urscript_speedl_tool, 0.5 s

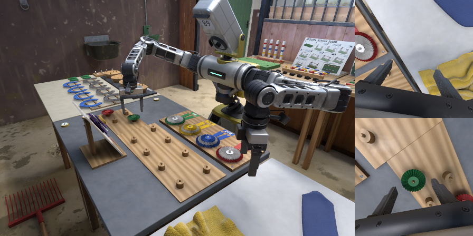R -225 470 1008, 0 100 -1, -96 0 -29, 78. L 209 406 522, 0 100 -1, -6 -1 -100, 95. Base. Camera 537, 0 45 89, 100 0 0

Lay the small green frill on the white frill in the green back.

speedl(in_tool([0.003, -0.001, 0.052, 0.00, 0.00, 0.00]), a=5) # right
rq_move(72) # right
speedl(in_tool([0.000, 0.000, 0.000, 0.00, 0.00, 0.00]), a=5) # left
rq_move(35) # left
set_base([0.000, 0.000, 0.000])
